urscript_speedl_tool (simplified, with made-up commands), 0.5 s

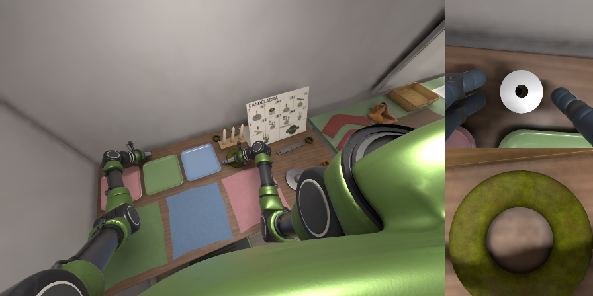R 91 877 472, -15 91 40, 94 0 34, 126, tips 0 -88 137, 12 87 139, -12 87 139. L -481 861 474, -17 87 47, 94 0 35, 59, tips 0 38 146, 12 -37 147, -12 -37 147. Base. Head -20 58. Camera 899, 0 85 53, 100 0 0

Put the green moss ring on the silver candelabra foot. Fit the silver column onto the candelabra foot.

right: speedl(in_tool([0.000, 0.000, 0.000, 0.00, 0.00, 0.00]), a=5)
right: rq_move(0)
right: set_thumb([0.000, 0.010, 0.007])
right: set_index([0.000, -0.012, 0.007])
right: set_middle([0.000, -0.013, 0.008])
left: speedl(in_tool([0.000, 0.000, 0.000, 0.00, 0.00, 0.00]), a=5)
left: rq_move(171)
left: set_thumb([0.000, -0.013, 0.000])
left: set_index([0.000, 0.012, 0.000])
left: set_middle([0.000, 0.012, 0.000])
set_base([0.000, 0.000, 0.000])
set_head([0.00, 0.00])
